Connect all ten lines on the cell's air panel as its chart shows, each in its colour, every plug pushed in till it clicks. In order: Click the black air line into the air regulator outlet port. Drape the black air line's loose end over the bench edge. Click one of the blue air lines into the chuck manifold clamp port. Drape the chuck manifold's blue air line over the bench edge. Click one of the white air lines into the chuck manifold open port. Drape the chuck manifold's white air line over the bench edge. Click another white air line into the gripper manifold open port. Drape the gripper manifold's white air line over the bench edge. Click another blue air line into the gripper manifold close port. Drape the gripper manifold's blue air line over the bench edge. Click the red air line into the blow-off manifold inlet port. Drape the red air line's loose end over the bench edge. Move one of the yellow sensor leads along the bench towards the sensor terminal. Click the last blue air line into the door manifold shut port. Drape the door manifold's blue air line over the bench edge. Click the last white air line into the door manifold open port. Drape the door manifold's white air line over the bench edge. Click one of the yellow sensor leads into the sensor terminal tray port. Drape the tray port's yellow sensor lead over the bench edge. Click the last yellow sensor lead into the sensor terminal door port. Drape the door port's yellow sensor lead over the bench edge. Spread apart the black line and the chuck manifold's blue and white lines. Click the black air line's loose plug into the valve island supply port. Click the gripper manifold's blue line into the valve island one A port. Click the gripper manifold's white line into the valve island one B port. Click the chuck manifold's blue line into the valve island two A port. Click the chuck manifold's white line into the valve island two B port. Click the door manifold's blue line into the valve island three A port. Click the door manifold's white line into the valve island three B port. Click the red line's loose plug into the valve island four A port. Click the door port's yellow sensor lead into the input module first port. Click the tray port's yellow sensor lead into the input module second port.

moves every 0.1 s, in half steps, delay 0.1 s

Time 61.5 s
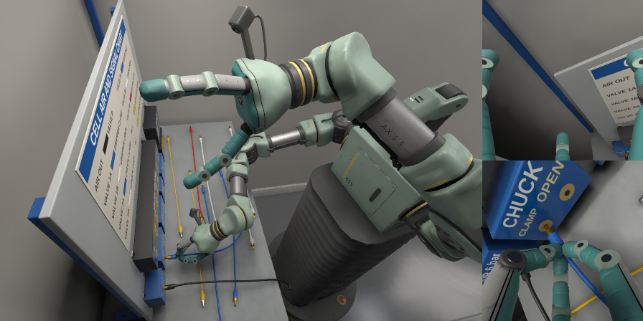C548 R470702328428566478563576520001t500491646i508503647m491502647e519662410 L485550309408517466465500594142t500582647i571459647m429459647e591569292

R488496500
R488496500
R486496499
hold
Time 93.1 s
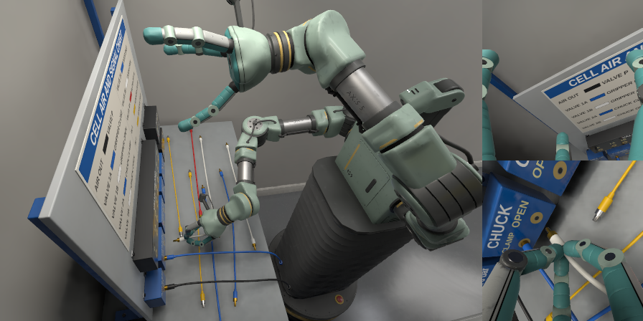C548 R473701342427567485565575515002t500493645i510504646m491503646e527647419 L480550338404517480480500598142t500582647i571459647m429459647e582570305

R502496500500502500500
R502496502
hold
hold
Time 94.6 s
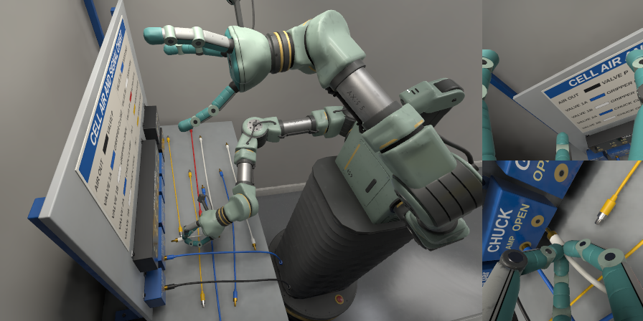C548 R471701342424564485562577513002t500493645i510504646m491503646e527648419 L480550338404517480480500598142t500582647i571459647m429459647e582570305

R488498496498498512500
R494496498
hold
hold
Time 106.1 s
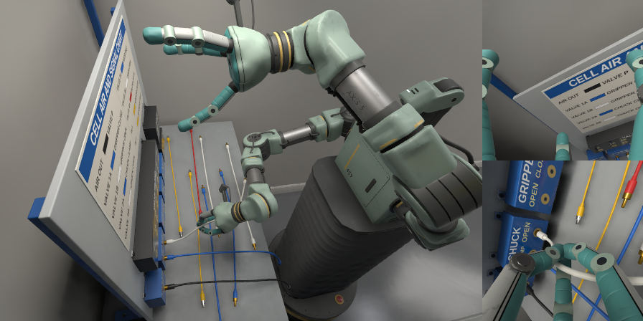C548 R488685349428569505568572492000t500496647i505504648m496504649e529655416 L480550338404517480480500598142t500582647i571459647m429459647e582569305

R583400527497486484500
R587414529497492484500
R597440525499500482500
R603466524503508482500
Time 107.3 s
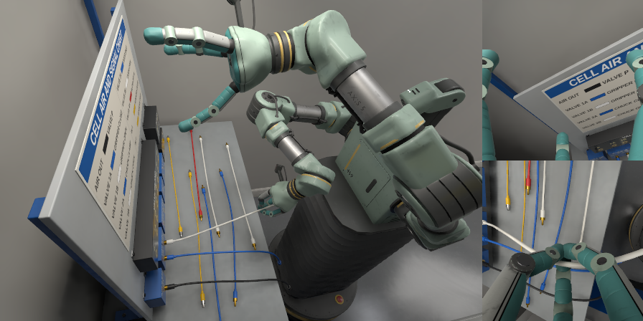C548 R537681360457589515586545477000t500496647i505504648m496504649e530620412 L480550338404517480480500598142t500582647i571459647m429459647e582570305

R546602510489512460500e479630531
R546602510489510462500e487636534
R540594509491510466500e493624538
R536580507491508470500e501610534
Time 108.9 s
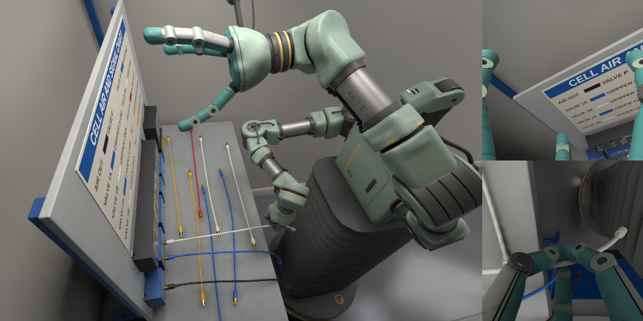C548 R550711362495600507593507465000t500493646i506503646m495503646e527655422 L480550338404517480480500598142t500582647i571459647m429459647e582570305

R504524496488500498500t500475502m472517501
R502526496486500498500m477514500
R502528496486500498500m485510498
R502530496486500498500m492506499
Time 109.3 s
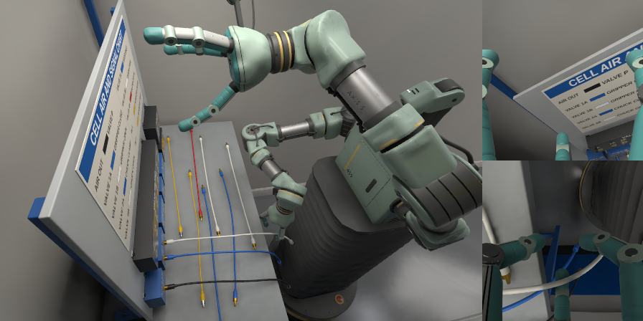C548 R551716361496600500593504465054t500467647i528516647m466519646e529663426 L480550338404517480480500598142t500582647i571459647m429459647e582570305

R504528494486500498500m497503500
R504528494484500497500m501500501e523564527
R504528494484500497500m504498501
R502526496486500498500m507496501
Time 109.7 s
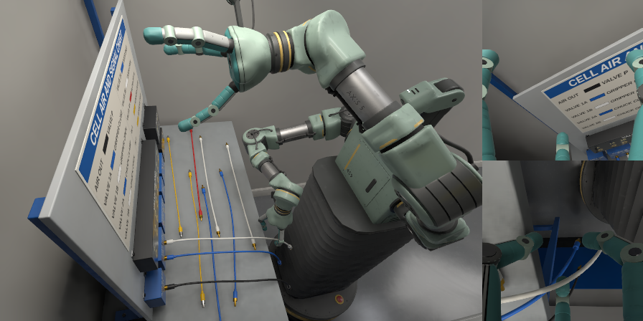C548 R551721359498600491593499464059t500466647i529517647m461523646e532673431 L480550338404517480480500598142t500582647i571459647m429459647e582570305

R500514496488500498500m508495501
R500494496490500498500
R498460498492500498500t500496501
R498424498t500496501
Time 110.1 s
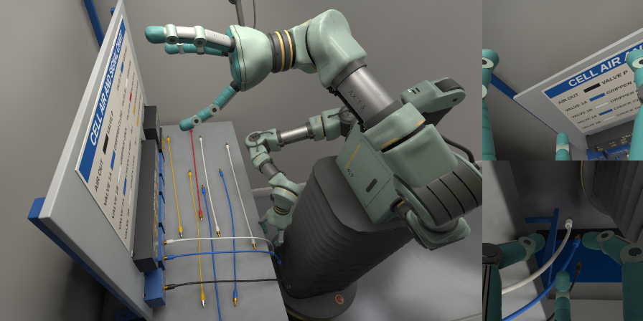C548 R551723359499599485593495465051t500468646i529517647m469518647e534676434 L480550338404517480480500598142t500582647i571459647m429459647e582570305

R500392498e466412491
R504380498e467400485
R506376500t500501500
R504382500
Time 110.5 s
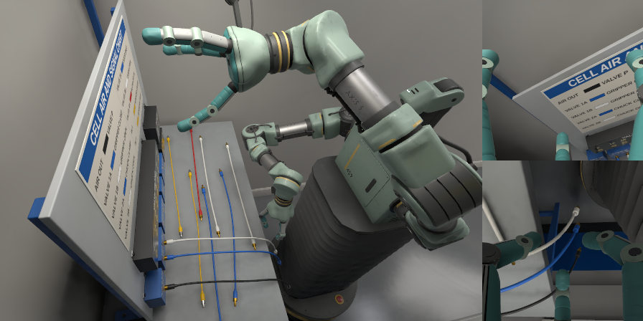C548 R551705358499599483593494465053t500465647i529517647m470517647e528659432 L479550338404517480480500598142t500582647i571459647m429459647e582570305

R502404500
R502432500
R502462500
hold
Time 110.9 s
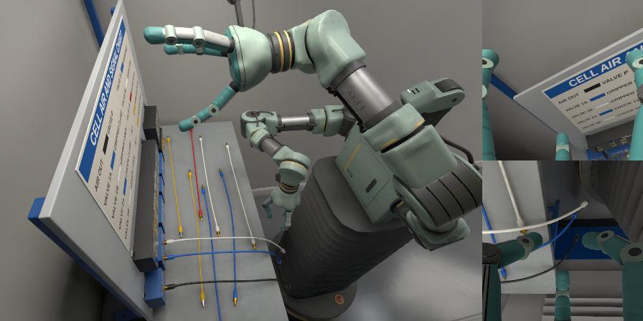C548 R551690358500599483593494465052t500466647i529517647m470517647e526646431 L480550338404517480480500598142t500582647i571459647m429459647e582570305

hold
hold
hold
hold
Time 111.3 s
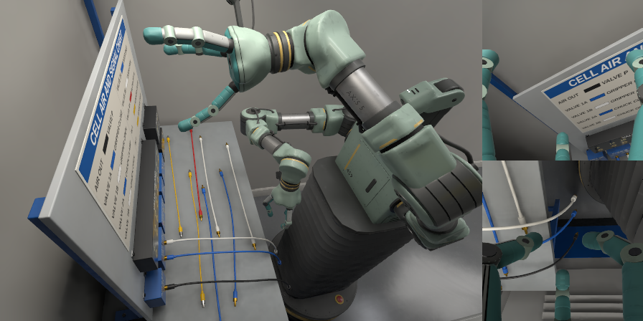C548 R551689358500599483593494465052t500466647i529517647m470517647e526645431 L479550338404517480480500598142t500582647i571459647m429459647e582570305

hold
R502500500
hold
hold
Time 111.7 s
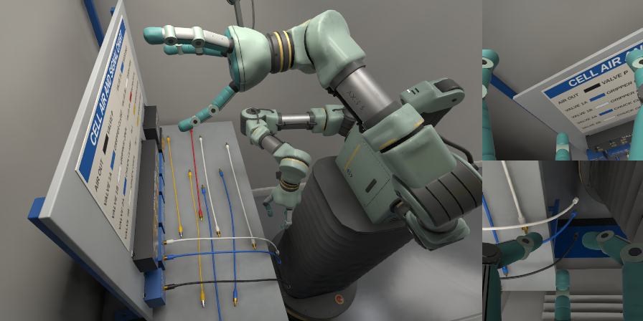C548 R551689358500599483593494465052t500466647i529517647m470517647e526645431 L480550338404517480480500598142t500582647i571459647m429459647e582570305

hold
hold
hold
hold
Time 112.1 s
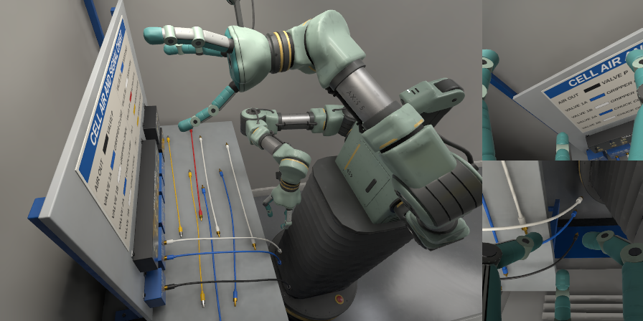C548 R551689358500599483593494465052t500466647i529517647m470517647e526645431 L480550338404517480480500598142t500582647i571459647m429459647e582570305

hold
hold
hold
R498498510502504502500t500504500i496498500m503498500
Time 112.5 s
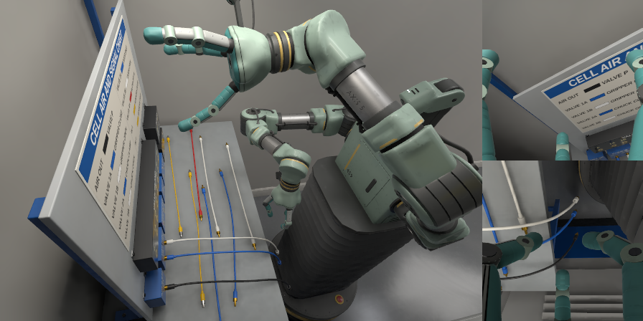C548 R551689358500599483593494465052t500466647i529517647m470517647e526645431 L480550338404517480480500598142t500582647i571459647m429459647e582570305

R493500522504506504500t500513500i489494500m510494500
R483504541510512506500t500513500i489494500m511494500e499490530
R474506561514518508500t500513500i489494500m511494500e501484540
R463508583520524511500t500506500i494497500m505497500e500474558
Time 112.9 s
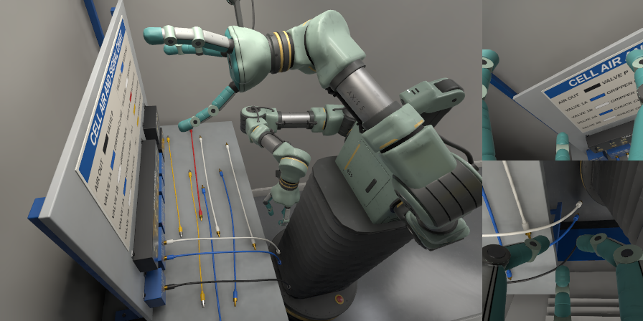C548 R549690362497599487592498460030t500478647i520511647m479512647e526643435 L480550338404517480480500598142t500582647i571459647m429459647e582569305

R457510599523530515500t500504500i495497500m505497500e502464568
R452512608525532515500t500504498i496497498m504498498e506462570
R450510612525534515500t500510495i488493493m512493494e510462570
R450508612527534515500t500501500i499500500m502499500e512464564
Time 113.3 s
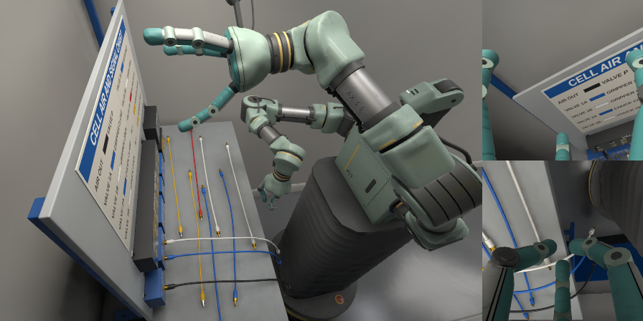C548 R541692380488599501583511446015t500486646i513507646m486508646e526637447 L479550338404517480480500598142t500582647i571459647m429459647e582569305

R450506612527534517500t500497502
R450504612527534517500i505503503
R448500612527534517500
R448500612527534515500
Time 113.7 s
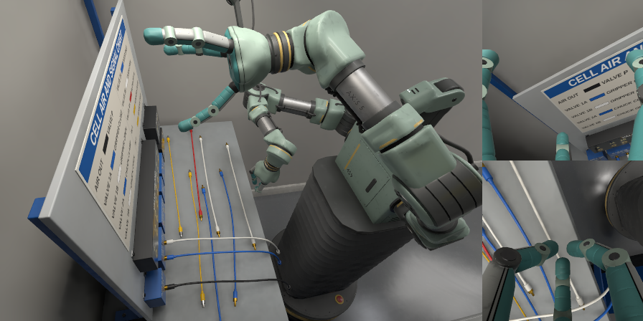C548 R531694400481596520569528433014t500485647i513508646m487508646e529630458 L479550338404518480480500598142t500582647i571459647m429459647e582570305

R448502612527534515500e518482551
R448504612527532515500e518494549
R448508612525532515500
R448514610525530515500
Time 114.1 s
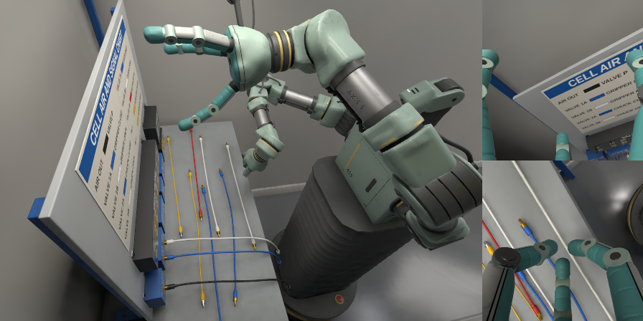C548 R522694420478590539551544426015t500485647i513508647m487508646e533627467 L480550339404517480480500598142t500582647i571459647m429459647e582570305

R450520610523530515500
R450524608523528515500
R452528604523528515500
R457532597522526513500e511536526
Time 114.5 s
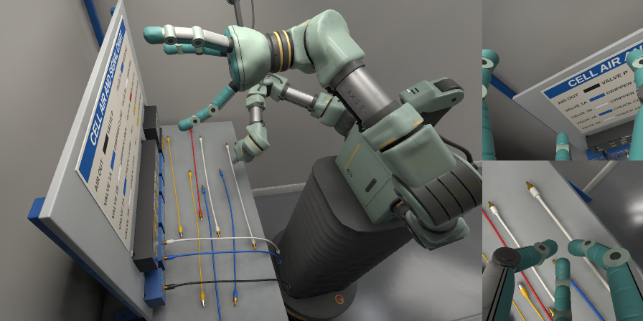C548 R512698440480581554534558426015t500485647i513508647m487508646e536629475 L479550339404517480480500598142t500582647i571459647m429459647e582570305

R463536587520522511500
R474536569514518508500
R482532551510512508500
R491524532506508506500
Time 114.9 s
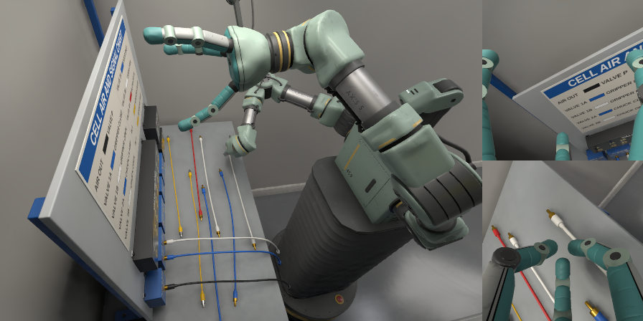C548 R506704455483574565520567429015t500485647i513508647m487508646e538635479 L479550339404518480480500598142t500582647i571459647m429459647e582570306

R497518518504504504500
hold
hold
R502498498502500500500
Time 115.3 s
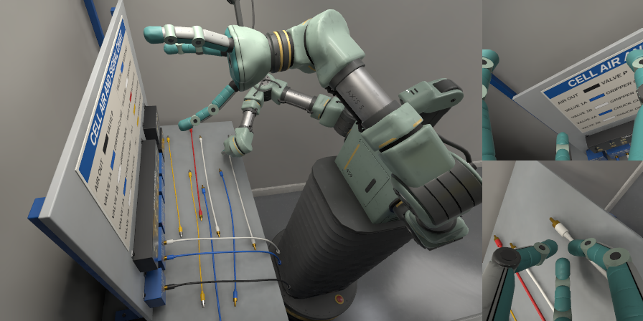C548 R505708459483572567517569430015t500485647i513508647m487508646e538637479 L480550339404517480480500598142t500582647i571459647m429459647e582570305

hold
hold
R502502504
R500510512500502500500
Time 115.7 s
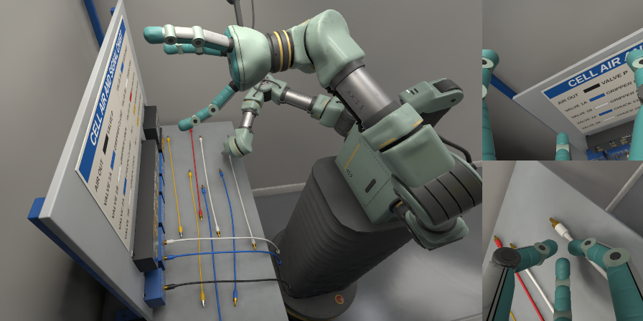C548 R505708459484572568517570430015t500485647i513508647m487508646e538637479 L479550339404517480480500598142t500582647i571459647m429459647e582570306

R497522524
R495532532
R495536532500502500500
R497536526
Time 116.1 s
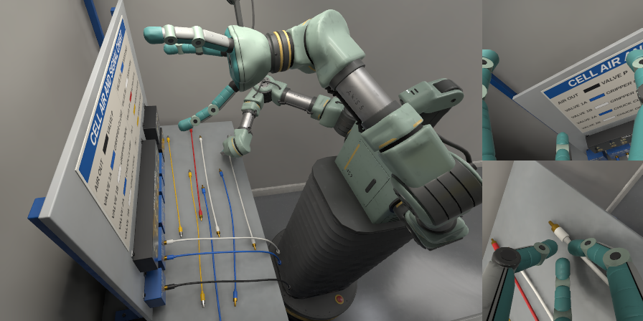C548 R504712463484572568516570430015t500485647i513508647m487508646e540642482 L479550339404517480480500598142t500582647i571459647m429459647e582570306

R500528514
R502518506
R502508500
hold
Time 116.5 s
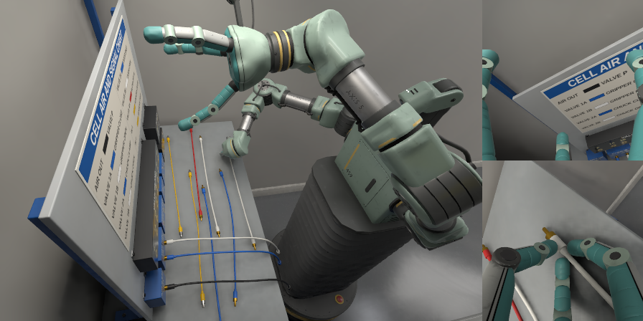C548 R503717466485572568516570430013t500485647i513506646m487506646e541645483 L480550339404517480480500598142t500582647i571459647m429459647e582570305

hold
Ri500503501m499503501
hold
Rt500505500i497501501m502501501
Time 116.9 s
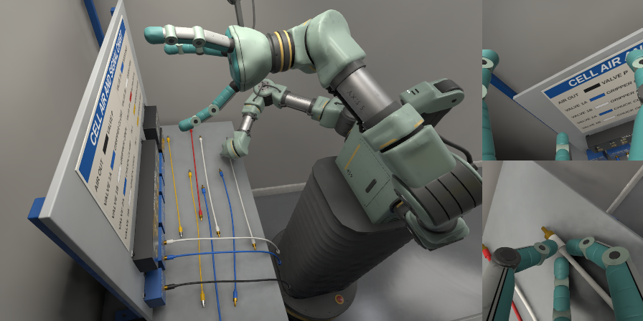C548 R503717466485572568516570430013t500485647i513505646m488506646e541645483 L480550338404517480480500598142t500582647i571459647m429459647e582570306

R504502500i496500501m503500501
R504506500t500506500i496500501m503500501
R504508500t500500499i495500500m504499500
R504510500i500502500m504499500
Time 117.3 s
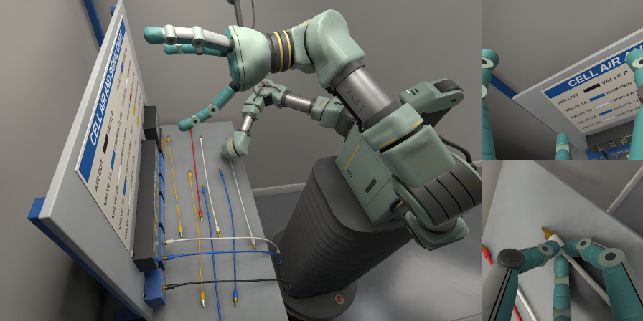C548 R503718466484572568516570430007t500487648i511504647m490504646e541646483 L480550338404517480480500598142t500582647i571459647m429459647e582570306

R504512500t500504498i498501499m501501499
R504512502t500511496i492499496m507499496
R504512502
hold
